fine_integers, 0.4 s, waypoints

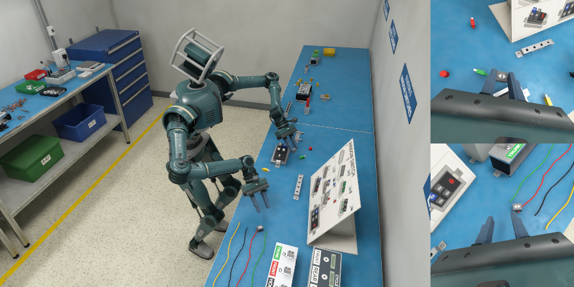R 524 -345 75, 55 -39 -73, -58 -82 0, 37. L 530 104 89, 60 -31 -74, -46 -89 0, 25. Base. Camera 822 -1228 1101, -41 70 -59, 89 46 -6
52428,-34538,7503,26061,-8270,10204,3703,53021,10355,8910,26952,-6625,10466,2503,0,0,0

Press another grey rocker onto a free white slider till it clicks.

51880,-38926,4741,25009,-10086,9723,3703,48507,11145,9148,28566,-2438,11041,1403,-4,-5,3
